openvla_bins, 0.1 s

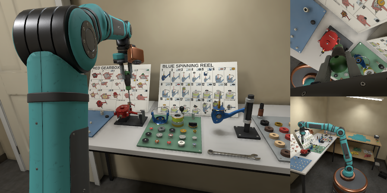R -94 -105 910, 7 94 33, 82 -24 52, 31. Base. Camera 430, -7 -94 -33

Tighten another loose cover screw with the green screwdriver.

128 128 128 127 90 115 0 128 128 128
